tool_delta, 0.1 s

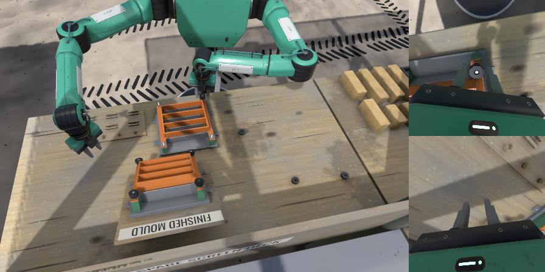R -404 836 465, 0 100 0, 56 0 83, 31. L 4 875 778, 0 100 0, 99 0 -14, 37. Base. Camera 953, 1 84 54, 100 -1 0

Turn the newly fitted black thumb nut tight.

R500500500500500500500 L499500500500500486500 B500500500
